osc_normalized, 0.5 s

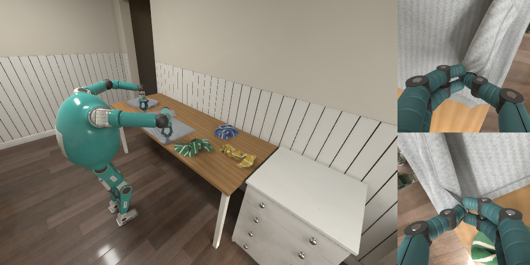R 473 -214 864, 0 -1 -100, 93 -37 1, 0, tips 0 -6 142, 12 7 144, -12 5 144. L 542 291 916, -1 -1 -100, -99 -16 2, 0, tips 0 6 142, 12 -6 144, -12 -6 144. Base. Camera -240 -1249 1666, 63 58 -52, 70 -71 5

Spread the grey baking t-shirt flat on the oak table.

[0.081, -0.002, -0.136, 0.001, 0.006, -0.368, 1.00, 0.000, 0.000, 0.000, 0.000, 0.000, 0.000, 0.000, 0.000, 0.000, 0.205, 0.004, -0.354, 0.004, -0.019, 0.054, 1.00, 0.000, 0.000, 0.000, 0.000, 0.000, 0.000, 0.000, 0.000, 0.000, 0.000, 0.000, 0.000]
